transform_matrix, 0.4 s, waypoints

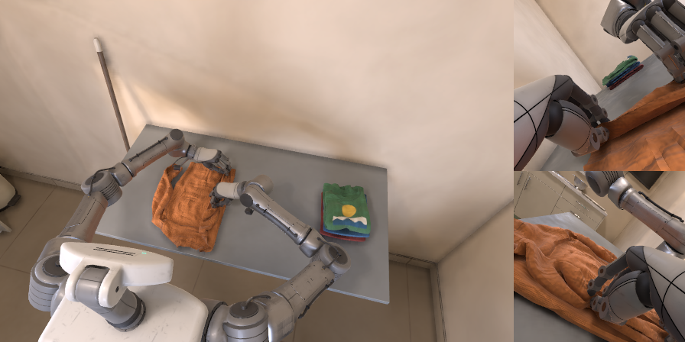R 573 3 29, 1 32 -95, 4 95 32, 0, tips 19 51 131, 32 58 135, 5 59 135, -11 54 131. L 735 23 31, 2 -58 -81, -3 81 -58, 0, tips 18 -48 132, 27 -62 136, 7 -62 136, -11 -55 131. Base. Camera -50 -287 1104, 60 13 -79, 22 -97 1
right matrix: -0.999 0.037 0.006 0.573 0.037 0.946 0.321 0.003 0.007 0.321 -0.947 0.029; gripper: 0.000; thumb: 0.019 0.051 0.131; index: 0.032 0.058 0.135; middle: 0.005 0.059 0.135; ring: -0.011 0.054 0.131
left matrix: -0.999 -0.029 0.023 0.735 -0.037 0.811 -0.584 0.023 -0.002 -0.585 -0.811 0.031; gripper: 0.000; thumb: 0.018 -0.048 0.132; index: 0.027 -0.062 0.136; middle: 0.007 -0.062 0.136; ring: -0.011 -0.055 0.131
base: 0.000 0.000 0.000

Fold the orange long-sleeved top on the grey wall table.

right matrix: -0.999 0.039 -0.002 0.573 0.038 0.984 0.175 0.008 0.009 0.175 -0.985 0.040; thumb: 0.022 0.077 0.116; index: 0.022 0.040 0.127; middle: 0.005 0.048 0.130
left matrix: -0.999 -0.029 0.023 0.735 -0.037 0.810 -0.585 0.023 -0.001 -0.586 -0.810 0.031; thumb: 0.021 -0.076 0.117; index: 0.021 -0.040 0.126; middle: 0.006 -0.050 0.130
